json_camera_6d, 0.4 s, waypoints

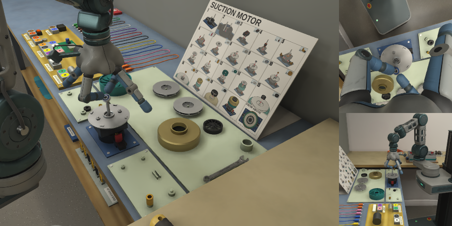R -164 -33 777, -1 81 58, 45 -51 73, 13, tips 0 -16 128, 124 0 138, 0 16 127, -124 0 138. Base. Camera 1349, 1 -81 -58
{"arm": {"position": [-0.164, -0.033, 0.777], "rotation": [-0.892, -0.272, 0.361, 0.452, -0.513, 0.730], "gripper": 0.013, "thumb": [0.000, -0.016, 0.128], "index": [0.124, 0.000, 0.138], "middle": [0.000, 0.016, 0.127], "ring": [-0.124, 0.000, 0.138]}, "base": [0.000, 0.000, 0.000]}

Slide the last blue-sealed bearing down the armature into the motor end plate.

{"arm": {"position": [-0.166, -0.031, 0.774], "rotation": [-0.892, -0.272, 0.361, 0.452, -0.512, 0.730], "gripper": 0.013, "thumb": [0.000, -0.016, 0.128], "index": [0.124, 0.000, 0.138], "middle": [0.000, 0.016, 0.127], "ring": [-0.125, 0.000, 0.138]}, "base": [0.000, 0.000, 0.000]}
